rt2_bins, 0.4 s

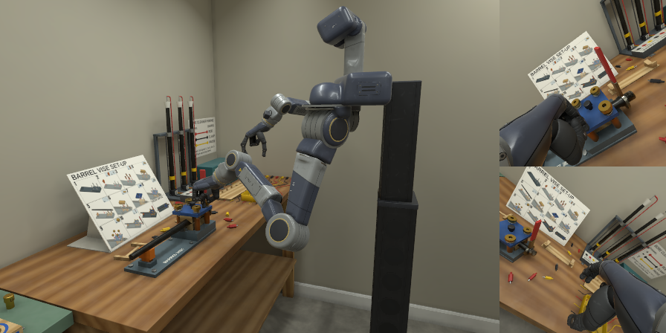R 442 -184 276, 0 0 -100, 100 0 0, 69, tips 15 5 125, 24 89 126, 6 89 126, -10 40 66, -21 39 59. L 517 134 132, 22 -10 -97, -98 1 -22, 0, tips 21 -44 80, 17 -48 124, 6 -44 75, -10 -40 66, -22 -39 60. Base. Camera -60 1120 501, 37 -91 -20, -93 -37 -2

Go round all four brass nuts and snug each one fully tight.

0 128 128 128 128 128 128 72 128 128 128 128 128 128 128 128 128 128 128 128 128 128 128 139 133 146 114 147 143 255 128 128 128 128 129 128 128 128 128 128 128 128 128 128 128 128 128 128
